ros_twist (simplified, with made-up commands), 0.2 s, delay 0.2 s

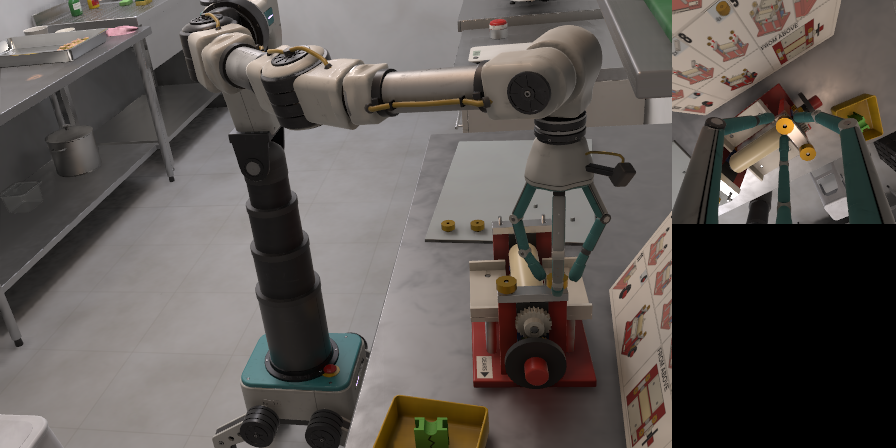R 622 -597 173, -1 0 -100, -88 -47 1, 34, tips 0 -23 199, 20 12 199, -21 12 199. Base. Camera 590 -1459 727, -26 85 -46, 97 22 -13

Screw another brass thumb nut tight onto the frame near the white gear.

twist: {linear: {x: -0.004, y: -0.005, z: 0.002}, angular: {x: 0.00, y: 0.01, z: 2.08}}
gripper: {position: 0.034}
thumb: {thumb_x: 0.000, thumb_y: 0.000, thumb_z: 0.000}
index: {index_x: 0.000, index_y: 0.000, index_z: 0.000}
middle: {middle_x: 0.000, middle_y: 0.000, middle_z: 0.000}
cmd_vel: {linear: {x: 0.000, y: 0.000}, angular: {z: 0.00}}
